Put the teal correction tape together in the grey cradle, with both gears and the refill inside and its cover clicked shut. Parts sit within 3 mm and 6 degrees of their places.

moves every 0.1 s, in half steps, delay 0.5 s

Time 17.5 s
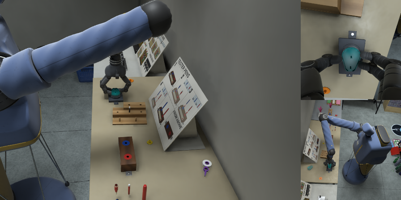C533 R466689556500600500402500482043t500466659i515533661m485531660e508558466

R499506502
R497506501
R497506501
R497506501
R497506501
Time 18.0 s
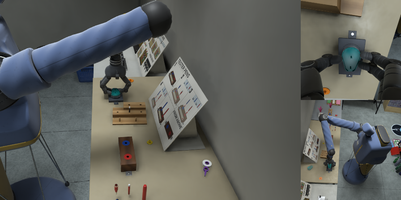C533 R466690556500600500402500482043t500466659i515533661m485531660e508559466

R497504501
R497504501
R497504501
R499504502
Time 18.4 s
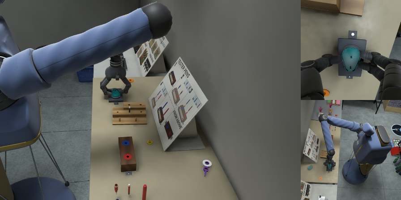C533 R466692556500600500402500482043t500466659i515533661m485531660e508560467

hold
hold
R497500501t500505498i500495498m500497499
R497498501t500502500i500498500m500499500
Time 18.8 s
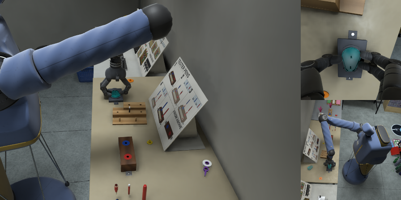C533 R466693556500600500402500482043t500466659i515533661m485531660e509561467

Rt500499500i500501500m500501500
R499496502t500498500i500502500m500503500
Rt500497500i500503501
Ri500502500m500503500
hold
Ri500500499
R497496501t500500499
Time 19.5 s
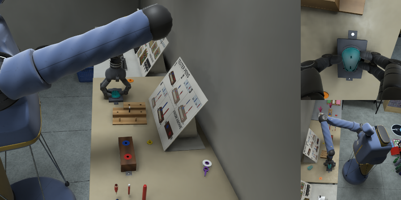C533 R466694556500600500402500482044t500466659i515533661m485531660e509561467

R499486502
R500474507t500501500
R503464518
R508460533t500503500i500497500m500497500
R517464553t500502500i500498499m500498499e482480529
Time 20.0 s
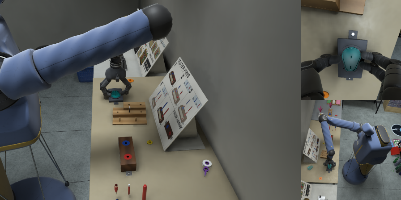C533 R466693557500600500402500482049t500463659i515535661m485535660e509561467

R525472570t500502500i500497500m500497500
R529482586t500500499i500499500m500499500
R534492594t500501500i500499500m500499500
R535500596
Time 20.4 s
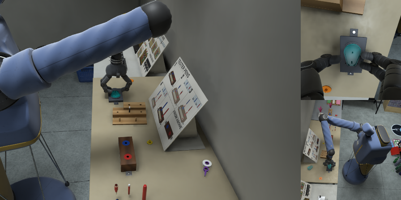C533 R467688559500600500402500482048t500464659i515535660m485535660e508559467

R533506595e470514576
R530510589
R528510581
R521514565
